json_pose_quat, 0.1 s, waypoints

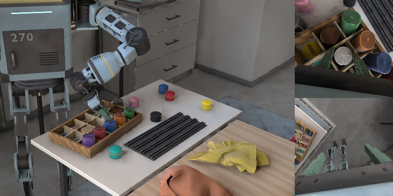R 385 -197 371, 0 0 -100, 0 -100 0, 110. L 351 285 52, 3 57 -82, 100 -6 0, 54. Base. Camera 2035 0 1025, -86 24 -46, 25 97 3
{"right": {"position": [0.385, -0.197, 0.371], "rotation": [0.001, 1.000, 0.000, 0.001], "gripper": 0.110}, "left": {"position": [0.351, 0.285, 0.052], "rotation": [0.207, -0.694, -0.654, -0.218], "gripper": 0.054}, "base": [0.000, 0.000, 0.000]}

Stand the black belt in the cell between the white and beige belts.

{"left": {"position": [0.350, 0.285, 0.066], "rotation": [0.206, -0.695, -0.654, -0.217]}}
